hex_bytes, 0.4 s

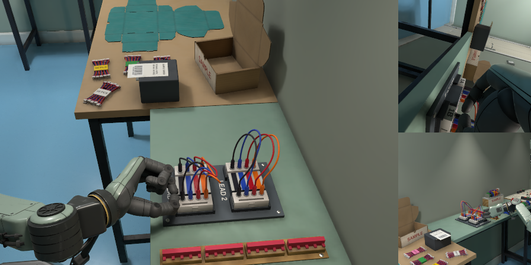R -35 581 513, 90 39 19, -18 -8 98, 0, tips 22 44 129, 25 66 131, 8 54 76, -13 52 67. Base. Camera 633, 0 64 77, 100 -1 0

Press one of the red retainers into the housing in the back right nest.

73178C67D92FA04A4FEE97FF7CA8017F28737F48007FB8678007F384E800800800
